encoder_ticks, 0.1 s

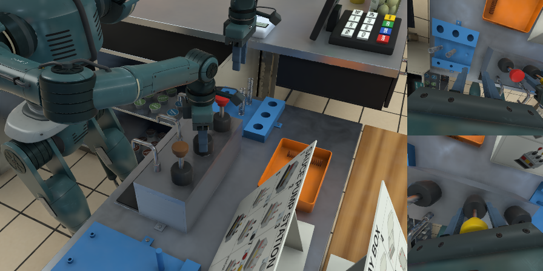R joints 94 11 -104 87 -85 77 -134, 453 10 960, 1 0 -100, 49 -87 0, 51. L joints 108 53 -104 104 101 -88 -128, 451 243 1061, 0 -1 -100, 3 -100 1, 34. Torso joints 439. Base. Camera 790 -630 1567, -36 69 -63, 89 45 -1
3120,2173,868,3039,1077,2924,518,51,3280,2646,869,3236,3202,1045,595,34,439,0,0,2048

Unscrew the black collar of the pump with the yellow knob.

3124,2166,862,3036,1074,2928,590,61,3280,2647,869,3235,3202,1045,594,34,439,0,0,2048
